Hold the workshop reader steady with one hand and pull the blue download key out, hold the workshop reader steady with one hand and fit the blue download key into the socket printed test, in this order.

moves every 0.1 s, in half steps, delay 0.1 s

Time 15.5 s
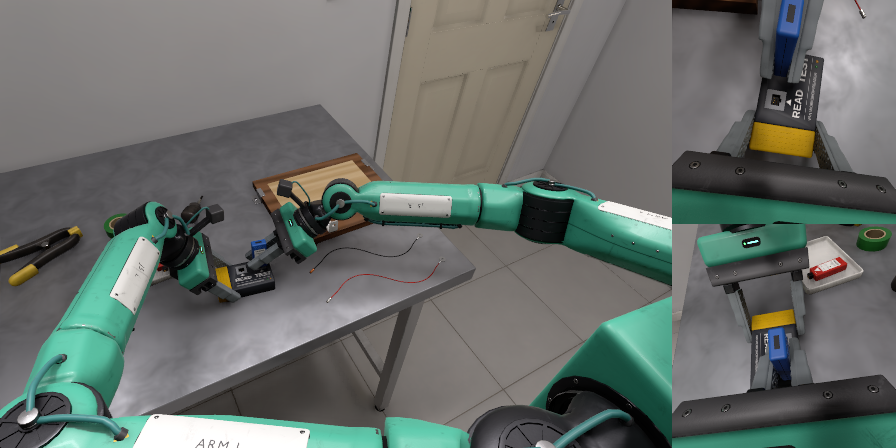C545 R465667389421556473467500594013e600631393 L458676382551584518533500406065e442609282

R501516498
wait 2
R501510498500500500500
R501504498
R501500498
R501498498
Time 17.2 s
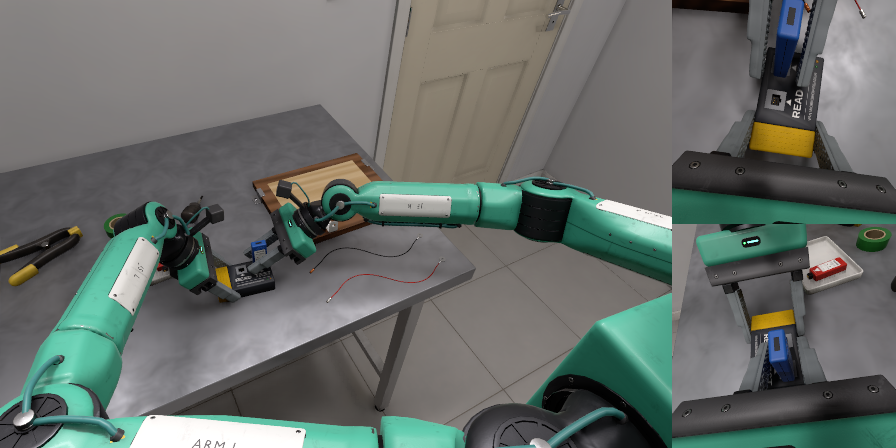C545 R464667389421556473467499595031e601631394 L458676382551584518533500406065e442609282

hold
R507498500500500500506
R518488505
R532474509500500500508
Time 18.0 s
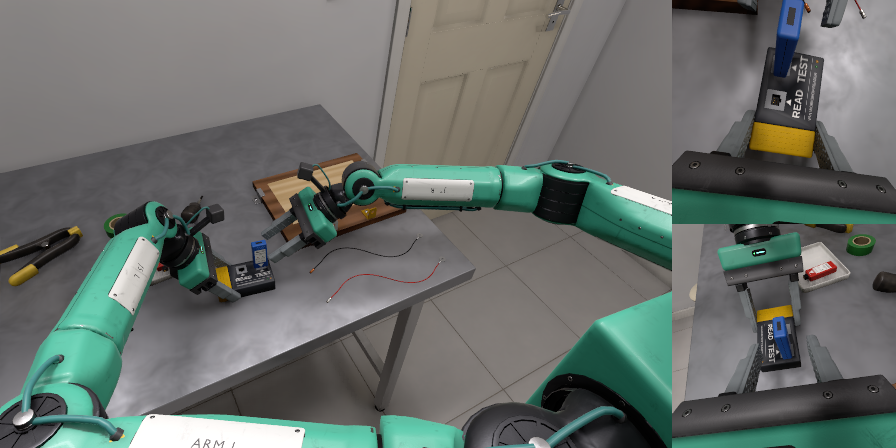C545 R476656393421556474468499595052e613625404 L458676382551584518533500406065e441609281

R532456509 L491498492500496500500
R523468505 L481498485500492500500
R513482502 L469498477500488500500
L459498471500486500500
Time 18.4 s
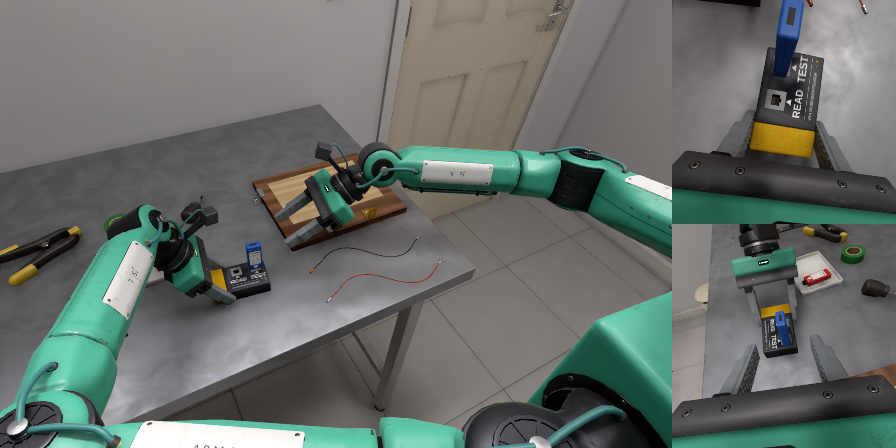C545 R481649395421555473467499594060e618622407 L454676380550584520538500407065e441609278

L453498469500484500500
L453498469500484500500
L454498467500484500500
R504498498 L454498467500484500500
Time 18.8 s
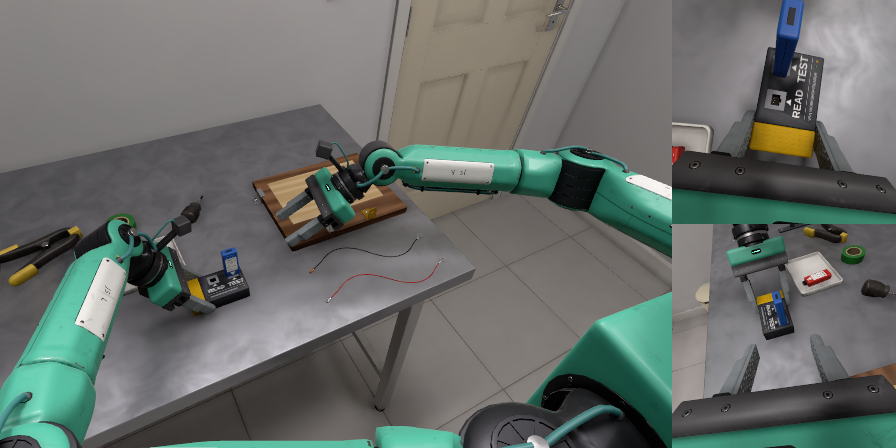C545 R481649395421555473467499594060e618622407 L444676373548584526548500412065e441608271

L454498467500482500500
L455498470500482500500
L453498469500484500500
L454498467500484500500
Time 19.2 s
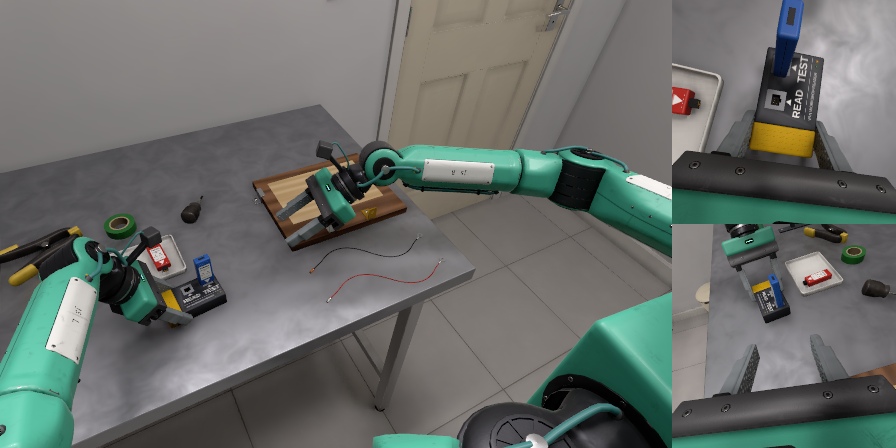C545 R481649394421555473467499594060e618622407 L435676368545584531558500418065e441607265

L461498472500486500500
L466498475500488500500
L475498483500490500500
L483498486500492500500
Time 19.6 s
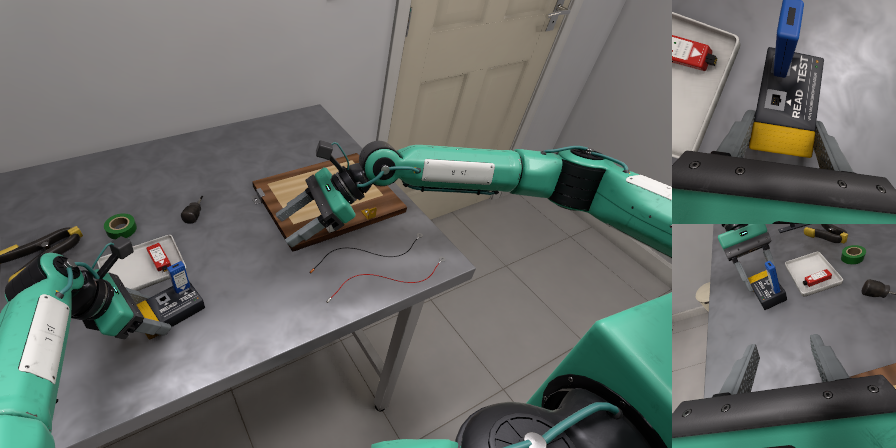C545 R481649395421555473467499594060e618622407 L426676362541584536566500425065e442606260

hold
L498498496500500500513
hold
L503498499
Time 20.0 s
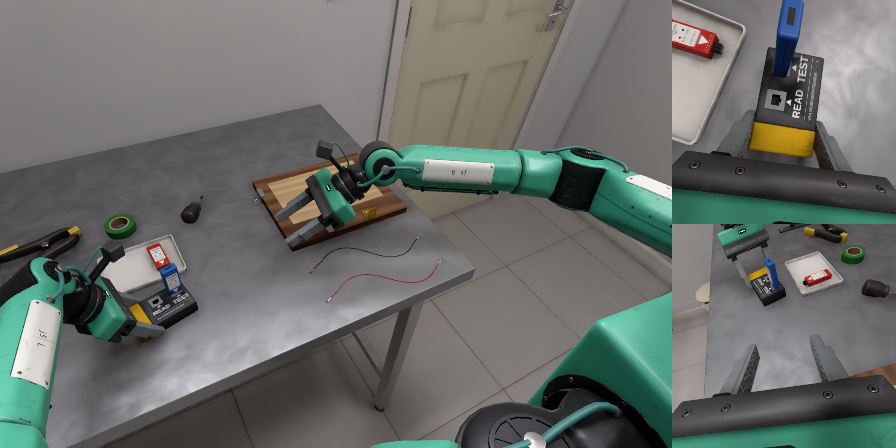C545 R481649395421555473467499594060e618622407 L424676361541584536567500426078e442606259

hold
L504496498500500500504
hold
L501494498500500500506
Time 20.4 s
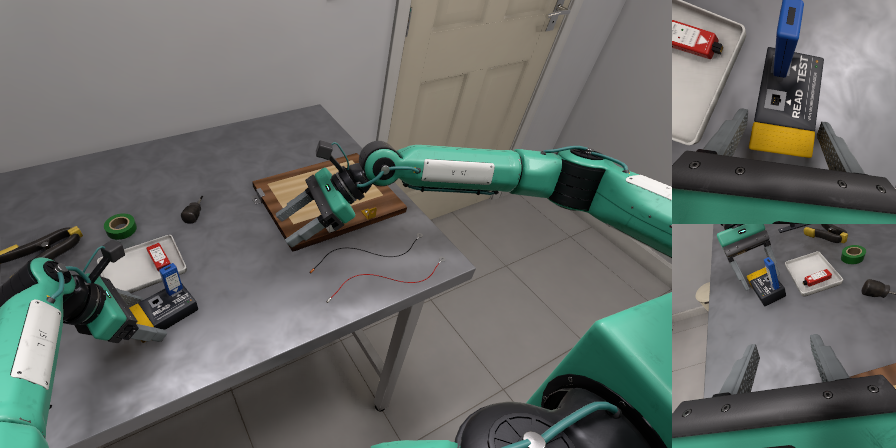C545 R481649395421555473467499594060e618622407 L424676361541584536567499426082e442606259

L496480492
L487460484500500500508
L478436476
L473418472502500501507
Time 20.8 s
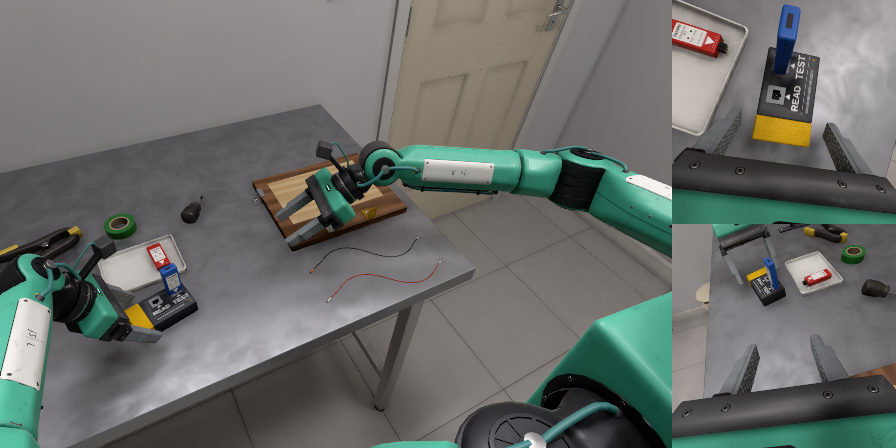C545 R481650395421555473467499594060e618622407 L421669358541584536567499426096e442605257

L476418475
L480430480500500500507
L487448487
L492460490
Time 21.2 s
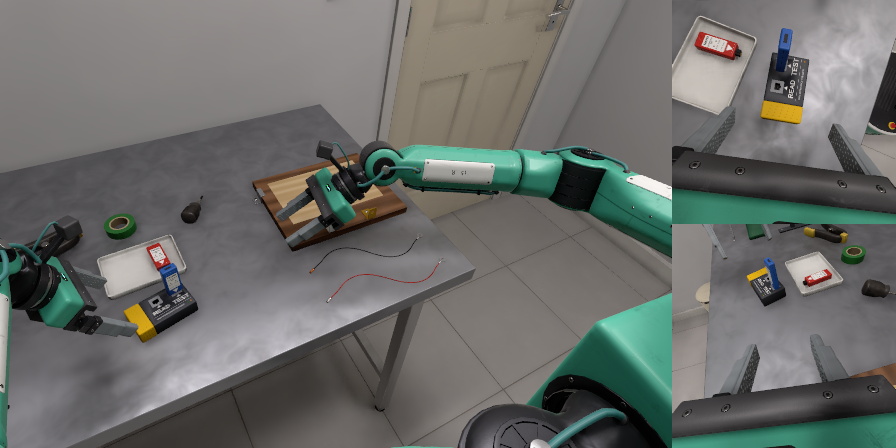C545 R481649395421555473467499594060e618622407 L416654354540584537567500426110e442602254

L497478493
hold
hold
hold
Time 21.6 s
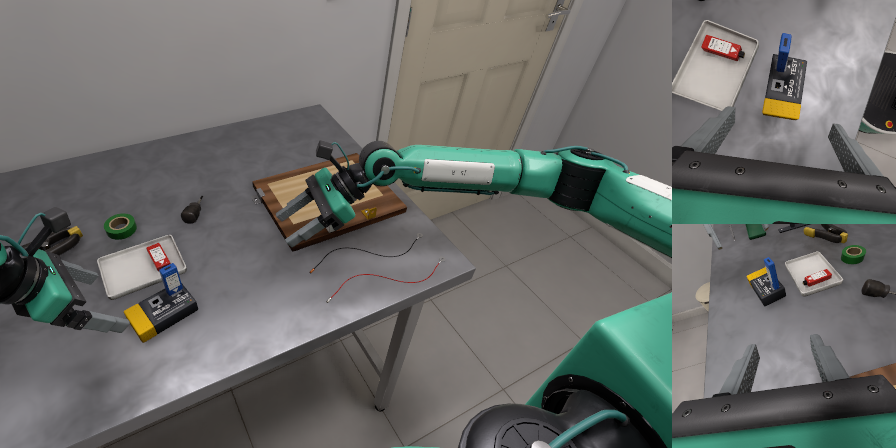C545 R481650395421555473467499594060e618622407 L416652354541584536567500426110e442602253

hold
hold
R504496498
hold
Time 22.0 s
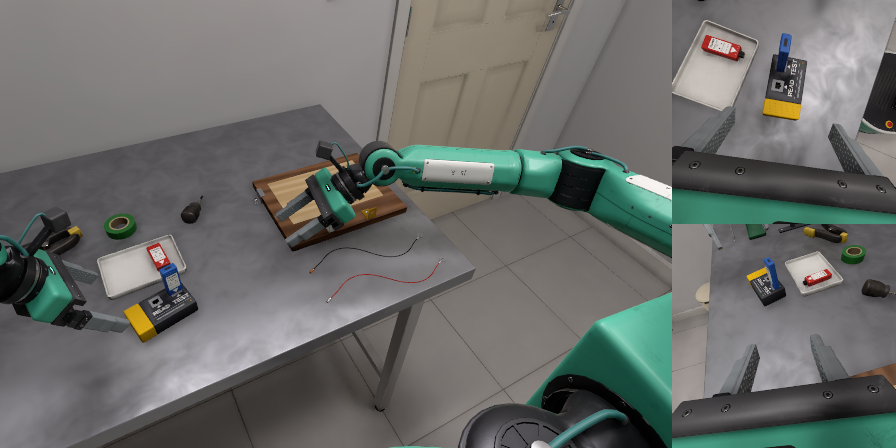C545 R481649394421555473467499594060e618622407 L416652354541584536567500426110e442602253

hold
R503496499
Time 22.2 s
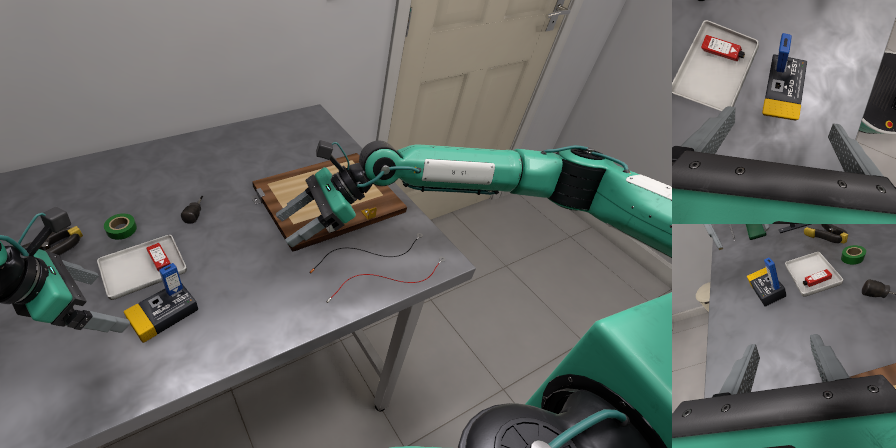C545 R481649394421555473467499594060e618622407 L416652354541584536567500426110e442602253

hold
hold
hold
hold
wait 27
done
